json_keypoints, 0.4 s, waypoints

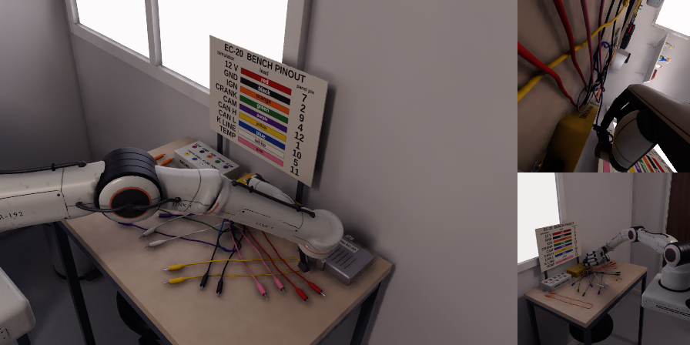R 781 -138 73, 76 58 -28, -60 80 2, 0, tips 23 54 156, 26 78 158, 10 64 89, -15 61 79, -32 60 72. Base. Camera 54 -709 778, 64 52 -57, 66 -75 6
{"arm": {"points": [689.8, -208.3, 106.7, 787.1, -146.4, 72.3, 775.1, -130.4, 72.8], "thumb": [23.0, 54.1, 155.6], "index": [26.2, 77.8, 158.1], "middle": [9.7, 63.6, 89.2], "ring": [-14.8, 61.0, 78.9], "little": [-31.8, 59.6, 71.7]}, "base": [0.0, 0.0, 0.000]}

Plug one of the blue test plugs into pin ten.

{"arm": {"points": [690.0, -209.2, 107.2, 787.4, -147.5, 72.2, 775.3, -131.5, 72.5], "thumb": [24.5, 51.0, 154.0], "index": [25.5, 81.8, 156.0], "middle": [9.1, 62.3, 100.5], "ring": [-14.0, 56.7, 88.8], "little": [-30.1, 56.0, 79.8]}}
